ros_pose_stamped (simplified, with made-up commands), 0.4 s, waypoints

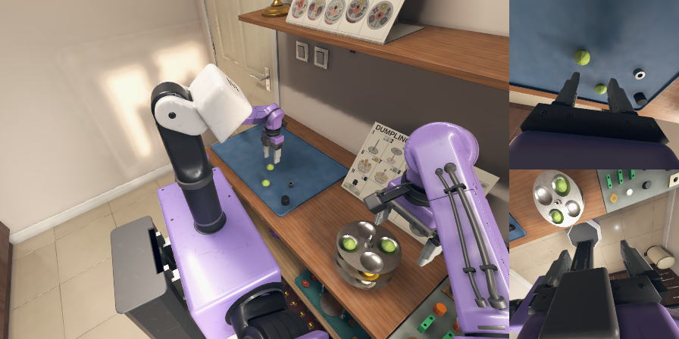R 369 -209 398, 0 0 -100, 0 -100 0, 94. L 434 474 99, -11 -4 -99, 26 -97 1, 52. Base. Camera 22 -379 863, 27 71 -66, 90 -43 -10
right_pose: {position: {x: 0.3690, y: -0.2089, z: 0.3976}, orientation: {x: -1.000, y: -0.001, z: -0.001, w: 0.001}}
right_gripper: {position: 0.0940}
left_pose: {position: {x: 0.4339, y: 0.4743, z: 0.0990}, orientation: {x: 0.990, y: 0.129, z: -0.059, w: 0.015}}
left_gripper: {position: 0.0524}
base: {forward: 0.0000, left: 0.0000, turn_left: 0.000}

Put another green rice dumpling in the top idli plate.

right_pose: {position: {x: 0.3692, y: -0.2091, z: 0.3974}, orientation: {x: -1.000, y: -0.001, z: -0.001, w: 0.001}}
left_pose: {position: {x: 0.4352, y: 0.5065, z: 0.0704}, orientation: {x: 0.989, y: 0.134, z: -0.054, w: 0.010}}
base: {forward: 0.0000, left: -0.0001, turn_left: 0.000}
